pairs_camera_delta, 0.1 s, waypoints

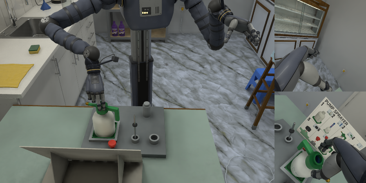R -164 50 1088, 2 80 60, 18 59 -79, 66, tips 15 6 124, 24 87 125, 6 87 125, -10 41 65, -22 39 58. L 426 -209 978, -16 92 -37, -95 -5 30, 96, tips 15 12 123, 21 -106 124, 4 -106 125, -13 -107 122, -28 -104 102. Base. Camera 899, -2 -81 -59

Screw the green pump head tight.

R: position x=-1 y=+1 z=-1 rotation rx=-0.5 ry=-21.7 rz=-16.5 grip=-1 thumb thumb_x=+0 thumb_y=+0 thumb_z=+0 index index_x=+0 index_y=-1 index_z=+0 middle middle_x=+0 middle_y=+0 middle_z=+0 ring ring_x=+0 ring_y=+0 ring_z=+0 little little_x=+1 little_y=+0 little_z=+1 | L: position x=+2 y=+1 z=+0 rotation rx=+0.1 ry=-0.1 rz=+0.0 | base forward=+1 left=+0 turn_left=+0.0
